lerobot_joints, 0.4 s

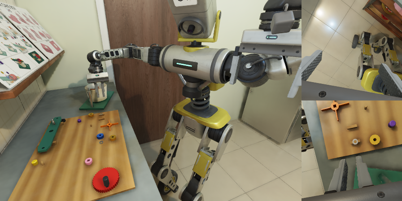R joints 98 104 -97 118 -74 79 -52, 315 -397 109, 16 33 -93, 91 -42 0, 18. L joints 28 120 18 134 -36 101 -133, 195 281 309, 0 0 -100, 0 -100 0, 110. Torso joints 388. Base. Camera 613 359 441, -59 -67 -44, -74 67 -3
{"right_j1.pos": 98.3, "right_j2.pos": 104.0, "right_j3.pos": -96.6, "right_j4.pos": 118.0, "right_j5.pos": -74.4, "right_j6.pos": 78.8, "right_j7.pos": -52.4, "right_grip.pos": 16, "left_j1.pos": 28.0, "left_j2.pos": 120.4, "left_j3.pos": 18.4, "left_j4.pos": 133.9, "left_j5.pos": -35.8, "left_j6.pos": 100.7, "left_j7.pos": -133.5, "left_grip.pos": 100, "t1.pos": 388.4, "forward.pos": 0.0, "left.pos": 0.0, "turn_left.pos": 0.0}

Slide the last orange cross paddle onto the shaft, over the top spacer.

{"right_j1.pos": 92.5, "right_j2.pos": 92.8, "right_j3.pos": -99.2, "right_j4.pos": 126.9, "right_j5.pos": -82.4, "right_j6.pos": 66.2, "right_j7.pos": -32.8, "right_grip.pos": 16, "left_j1.pos": 28.0, "left_j2.pos": 120.4, "left_j3.pos": 18.4, "left_j4.pos": 133.8, "left_j5.pos": -35.8, "left_j6.pos": 100.7, "left_j7.pos": -133.5, "left_grip.pos": 100, "t1.pos": 388.4, "forward.pos": 0.0, "left.pos": 0.0, "turn_left.pos": 0.0}
